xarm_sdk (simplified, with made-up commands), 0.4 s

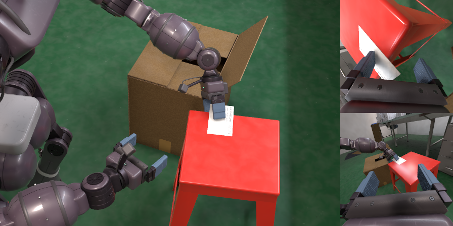R 566 -96 641, 54 84 -7, 84 -54 -1, 94. L 730 259 441, 22 -59 -78, -27 73 -62, 94. Camera 701 -995 1760, -6 68 -73, 99 13 3
right.set_servo_cartesian([565.9, -95.8, 641.3, -168.4, -85.8, 45.6])
right.set_gripper_position(850)
left.set_servo_cartesian([730.4, 258.6, 440.8, -141.3, -0.1, -159.8])
left.set_gripper_position(850)

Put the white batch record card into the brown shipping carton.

right.set_servo_cartesian([566.3, -95.7, 641.2, -168.5, -85.7, 45.6])
left.set_servo_cartesian([714.2, 270.6, 437.8, -142.2, -0.4, -160.0])
